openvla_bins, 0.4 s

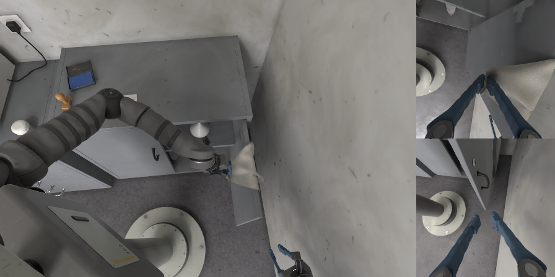R 282 466 958, -22 -13 97, 91 -38 16, 27. L 80 136 972, 42 31 85, 90 -24 -36, 2. Camera 1707, 0 -39 -92

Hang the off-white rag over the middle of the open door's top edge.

128 128 128 128 128 128 56 129 129 130 128 128 128 11
